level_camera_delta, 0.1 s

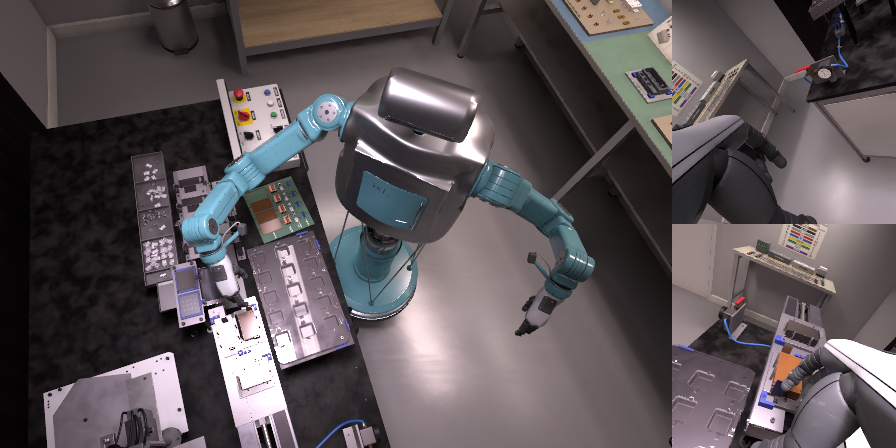R -175 1158 371, 33 94 5, 12 1 -99, 41, tips 15 8 125, 15 85 126, 7 44 74. L 580 1171 304, 0 100 0, 44 0 90, 39, tips 15 -10 124, 15 -84 125, 6 -44 74. Base. Camera 1634, 5 89 44, 100 -6 0

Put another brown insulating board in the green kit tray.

R501479451499486501499t500500500i500501500m500500500 L500500500500500500501t499501500i500501500m500500500 B500500500
